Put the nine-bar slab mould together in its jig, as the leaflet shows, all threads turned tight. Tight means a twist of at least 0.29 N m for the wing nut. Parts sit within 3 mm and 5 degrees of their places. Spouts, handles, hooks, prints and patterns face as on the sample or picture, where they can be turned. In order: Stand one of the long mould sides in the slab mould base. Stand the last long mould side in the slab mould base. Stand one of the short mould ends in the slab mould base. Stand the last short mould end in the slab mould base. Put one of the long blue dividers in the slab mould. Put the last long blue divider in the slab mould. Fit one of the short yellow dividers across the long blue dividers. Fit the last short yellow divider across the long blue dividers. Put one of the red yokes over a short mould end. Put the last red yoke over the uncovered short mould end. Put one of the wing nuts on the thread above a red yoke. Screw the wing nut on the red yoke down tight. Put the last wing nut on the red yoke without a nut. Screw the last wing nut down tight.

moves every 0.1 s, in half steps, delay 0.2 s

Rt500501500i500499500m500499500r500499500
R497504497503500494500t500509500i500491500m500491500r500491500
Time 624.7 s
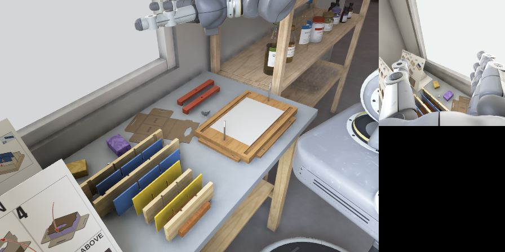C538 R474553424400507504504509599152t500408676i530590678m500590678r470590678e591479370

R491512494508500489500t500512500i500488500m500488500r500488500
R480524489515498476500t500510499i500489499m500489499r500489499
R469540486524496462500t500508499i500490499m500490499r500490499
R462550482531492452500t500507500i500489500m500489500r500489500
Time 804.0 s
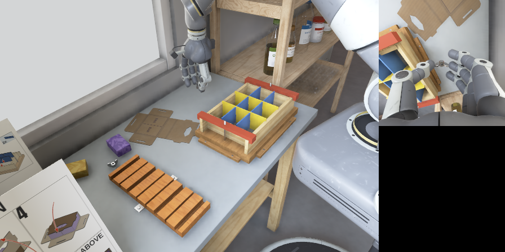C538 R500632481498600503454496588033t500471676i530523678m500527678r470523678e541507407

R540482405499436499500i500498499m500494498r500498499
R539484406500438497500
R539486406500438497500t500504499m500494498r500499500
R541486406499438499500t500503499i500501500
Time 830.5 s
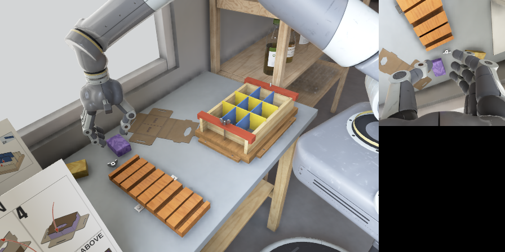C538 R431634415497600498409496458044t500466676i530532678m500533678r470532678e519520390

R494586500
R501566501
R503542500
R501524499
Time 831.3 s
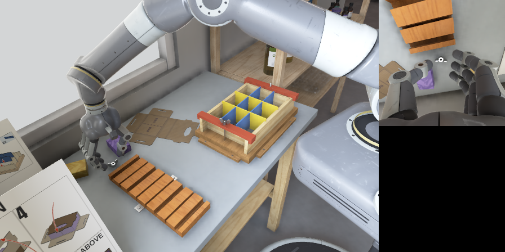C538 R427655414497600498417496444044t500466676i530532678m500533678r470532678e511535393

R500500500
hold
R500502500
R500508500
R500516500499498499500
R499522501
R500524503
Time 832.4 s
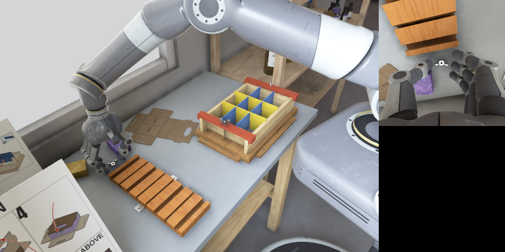C538 R427661414497600497418496443044t500466676i530532678m500533678r470532678e510539394

hold
hold
hold
Rt500505500i500496500m500495500r500496500
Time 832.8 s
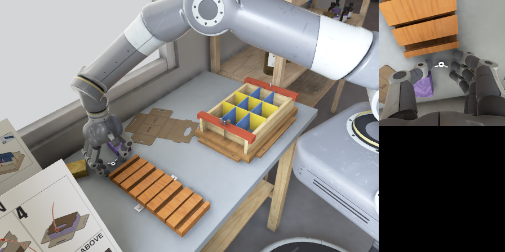C538 R427662414497600498418496443044t500466676i530532678m500533678r470532678e509540394

hold
Ri500496500m500495500
Rt500504500i500496500m500496500r500496500
Rt500504499i500499500r500499500
Rt500515495i500494498m500492497r500494498
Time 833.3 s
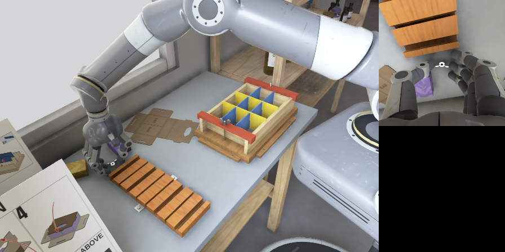C538 R427662414497600498418496443035t500470676i530528678m500528678r470528678e509540394

Rt500524491i500489497m500486496r500489497
Rt500523491i500489497m500485495r500489497
R500492500t500518493i500492498m500480494r500492498
R500480500t500510497i500497500m500481495r500497500
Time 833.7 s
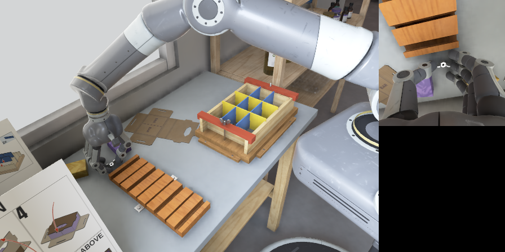C538 R427662414497600498418496443030t500478673i530520676m500531679r470520675e509540394

R501470501t500503500i500502502m500483496r500502502
R501466501t500500501i500505502m500485497r500505502
R500472500t500499501i500506502m500487497r500506502
R501486499t500499500i500505501m500489497r500505501
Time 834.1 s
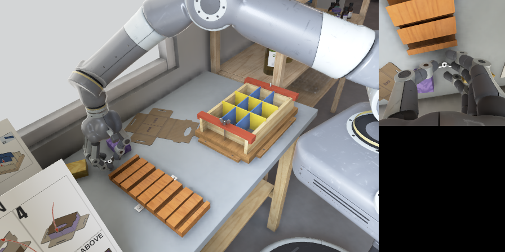C538 R427657414497600498418496443030t500479674i530517676m500532679r470517676e510538394

R500496500t500499500i500504501m500491498r500504501
Ri500503501r500503501
R500500500t500501500i500503501m500494499r500503501
Rm500494498
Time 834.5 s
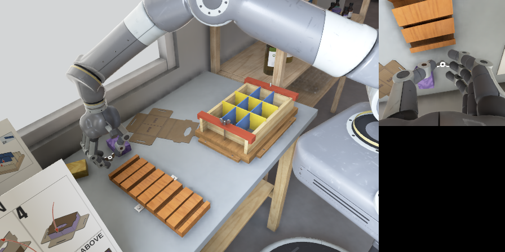C538 R427654414497600498418496443032t500473675i530522677m500528679r470522677e511535394

Rt500503500i500501500m500493498r500501500
R500492500
R500480500t500504499
R500456500m500495499
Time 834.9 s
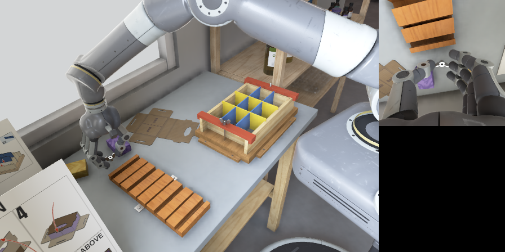C538 R427654414497600497418496443032t500472676i530524678m500527678r470525678e511536394

R500430500t500503499e515464487
R511414506
R530412512m500495499
R554432528500502500500
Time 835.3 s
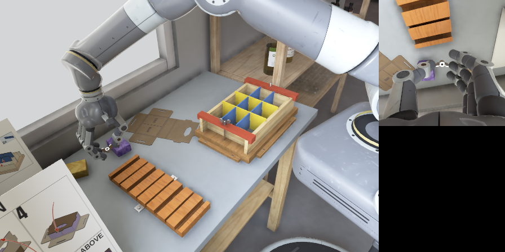C538 R427643414497600498418496443032t500472676i530524678m500528679r470525678e513530392

R577464542
R592488548499502499500
R597494550
R597494550
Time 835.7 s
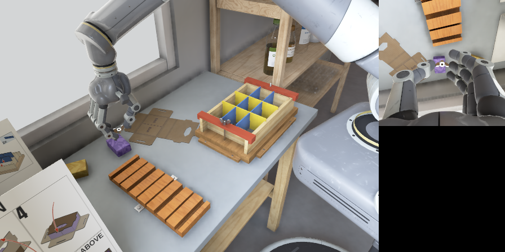C538 R440631421496600498417496444032t500472676i530525678m500528679r470525678e523516393

R595494548499502499500
R595494551
R595494551501502499500
R595494548501502499500e547468504
